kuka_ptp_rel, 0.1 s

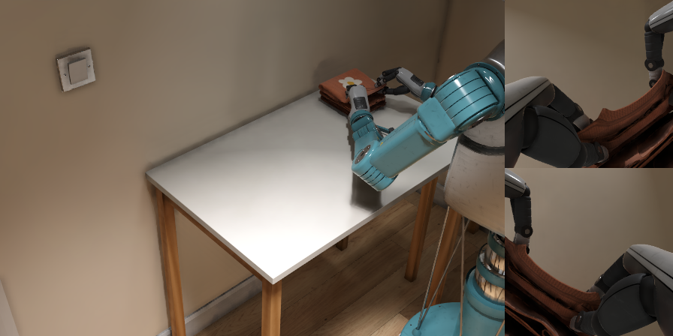R joints 37 31 -61 74 -105 -32 154, 620 -126 65, 78 37 -50, 48 16 87, 2, tips 13 34 126, 17 51 126, 2 51 127. L joints 39 11 -61 64 -107 -30 145, 621 -14 65, 76 -42 -49, -46 19 -87, 1, tips 15 -35 125, 19 -53 126, 4 -49 127. Torso joints 300. Base. Camera -592 1230 1097, 65 -47 -60, -59 -81 0

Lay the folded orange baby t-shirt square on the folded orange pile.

R: PTP_REL {A1 0.06, A2 -0.03, A3 0.00, A4 -0.05, A5 0.00, A6 0.03, A7 0.02}
R: GRIP(9.3)
R: SET_thumb({thumb_x -0.3, thumb_y -13.5, thumb_z 2.5})
R: SET_index({index_x 0.4, index_y 10.7, index_z 1.6})
R: SET_middle({middle_x -0.2, middle_y 10.8, middle_z 1.4})
L: GRIP(11.7)
L: SET_thumb({thumb_x -0.9, thumb_y 12.6, thumb_z 2.0})
L: SET_index({index_x 0.2, index_y -12.5, index_z 1.5})
L: SET_middle({middle_x 0.0, middle_y -9.4, middle_z 1.0})
